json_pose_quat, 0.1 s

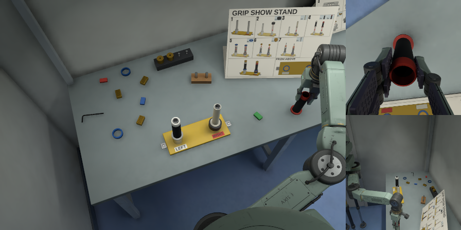R 608 -536 905, 0 0 -100, 49 87 0, 31. Base. Camera 186 81 1893, 47 -10 -88, -32 -95 -6
{"arm": {"position": [0.608, -0.536, 0.905], "rotation": [0.002, -0.255, -0.967, 0.000], "gripper": 0.031}, "base": [0.000, 0.000, 0.000]}

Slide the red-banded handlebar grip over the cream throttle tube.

{"arm": {"position": [0.609, -0.529, 0.928], "rotation": [0.000, -0.238, -0.971, 0.001], "gripper": 0.000}}
